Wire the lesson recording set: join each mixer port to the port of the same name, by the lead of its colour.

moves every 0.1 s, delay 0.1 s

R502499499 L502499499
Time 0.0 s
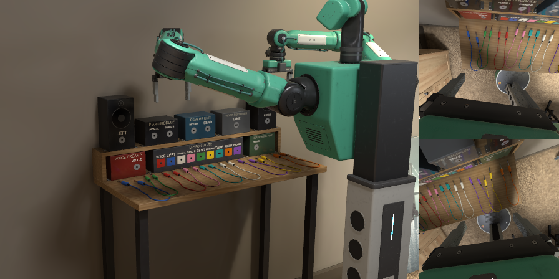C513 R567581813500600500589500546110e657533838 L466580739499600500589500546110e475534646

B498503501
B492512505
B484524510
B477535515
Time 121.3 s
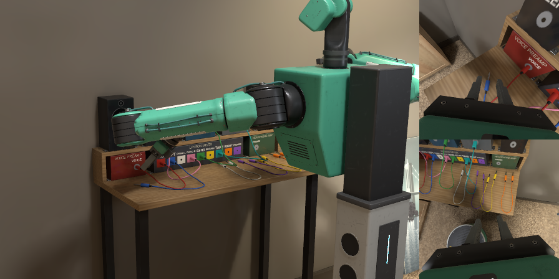C513 R606592792462588528558500581036e718566771 L440643741437577514522500598034e442586648

L501526500501503500500e502510500
L501530500501502500500e503513501
L500528499500502500500e503511503
L500522499
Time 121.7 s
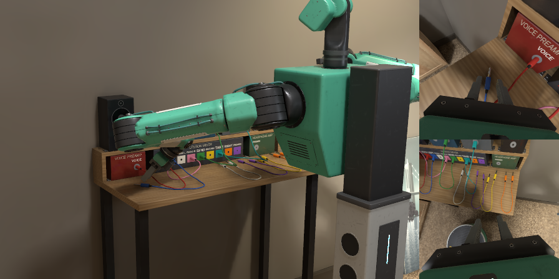C513 R606592792462588528558500581036e718566771 L441655742438577516525500597034e443589649

L501512499
L501505498
hold
L500501499
hold
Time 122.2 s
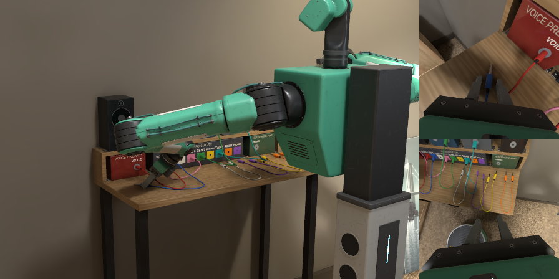C513 R607592792462588528558500581036e718566771 L441660742438576517526500596034e443592649

hold
L500501499500500500466
hold
hold
hold
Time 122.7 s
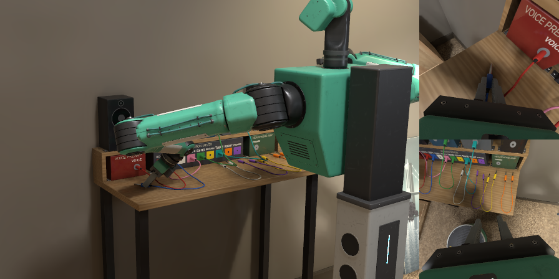C513 R607592793462588528558500581036e718566771 L441660742438576517526500596013e444592649

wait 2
L500500497
L507494495
L517486493
L522474493
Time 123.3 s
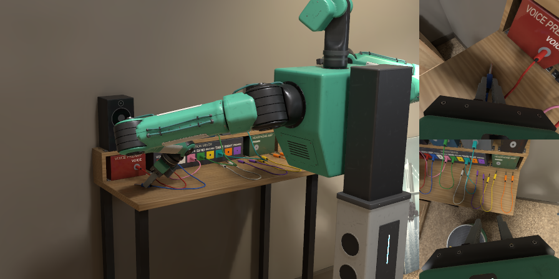C513 R606592792462588528558500581036e718566771 L442659741438576517526500596012e443592649

L521464494500501500500
L507460500499508500500e495481494
L489461508499516500500e493474485
L477464514500522499500
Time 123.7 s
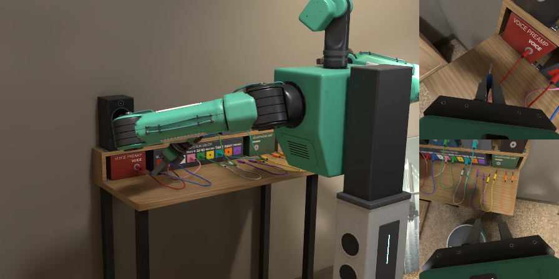C513 R607592792462588528558500581036e718566771 L449645740439576520531500595012e442587647

L471467517500526499500
L470469517500527500500
L472471516501527500500
L476475514501523499500
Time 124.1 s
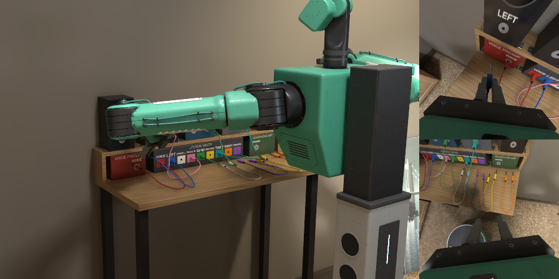C513 R606592792462588528558500581036e718566771 L438631747450577540563501577012e440577636

L481480511500518500500
L489488506500511500500
L496494503
Le500498504
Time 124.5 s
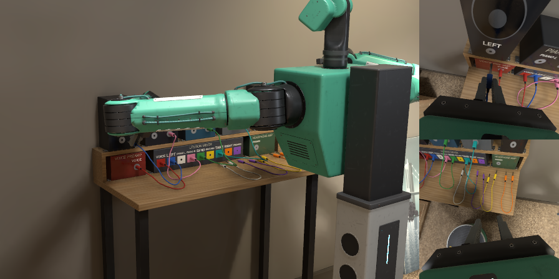C513 R606592792462588528558500581036e718566771 L429622752464577552582500557012e440574631

L500500500500500501500
L500500499
hold
hold
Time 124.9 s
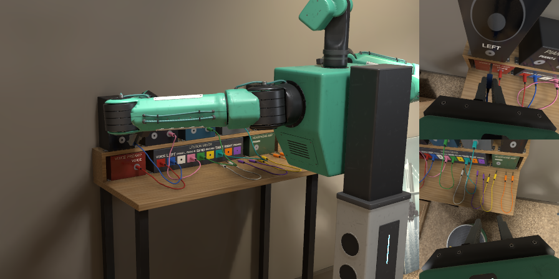C513 R606592792462588528558500581036e718565771 L429622753463577553582500557012e440573632

L492499504
L485500509501501500500
L487500511
L492499508
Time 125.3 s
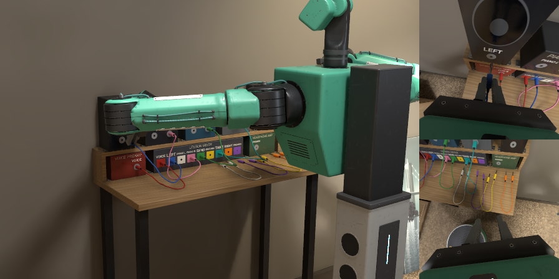C513 R606592792462588528558500581036e718565771 L425622755464577553583500556012e440573633

L495498506
L497498505
L499499503
hold
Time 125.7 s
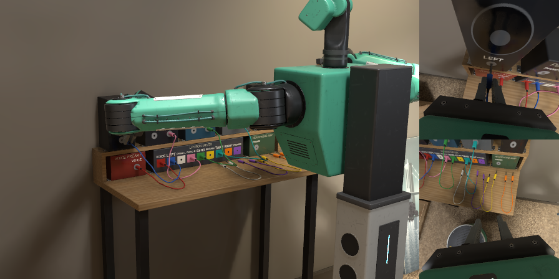C513 R606592792462588528558500581036e718565771 L422623758464576553583500556012e440574636

hold
hold
L498499502
L496499504
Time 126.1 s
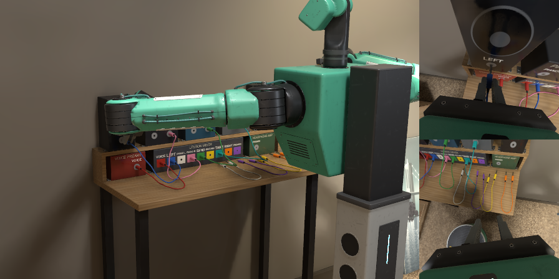C513 R606592792462588528558500581036e718565771 L422622759464576554583500556012e440574637

L496499506
L496499506e500497508
L496499506
L496499506
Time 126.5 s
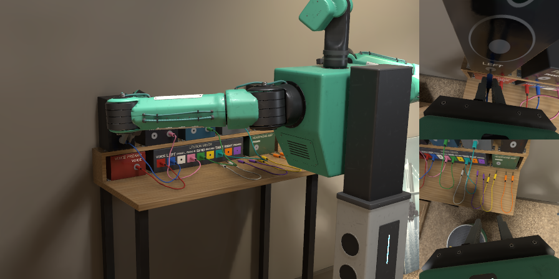C513 R606592792462588528558500581036e718566771 L420623761464576553583500556012e440573639

L495499507
L494499508
L494499509
L494499508
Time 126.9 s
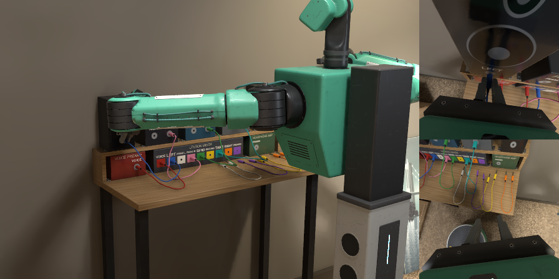C513 R607592792462588528558500581036e718566771 L419622763464577553583500556012e440573642

L496499506
hold
hold
L499499501
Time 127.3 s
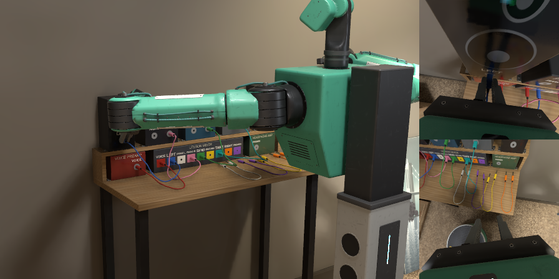C513 R607592792462588528558500581036e718566771 L418622764464577553583500556012e440573643

L501499498
L502499498
hold
hold
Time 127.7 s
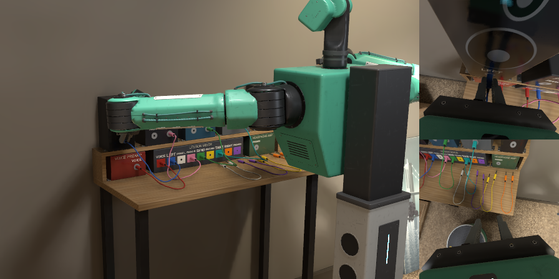C513 R606592793462588528558500581036e718566771 L418623764464577553583500556012e440573642

hold
L502499499500500500522
hold
hold
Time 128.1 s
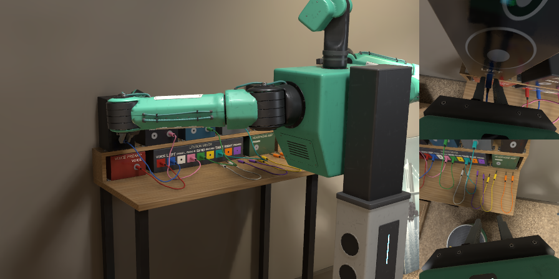C513 R606592792462588528558500581036e718566771 L419623764464577553583500556029e440573642

hold
L501497497
L505487491
L513477485
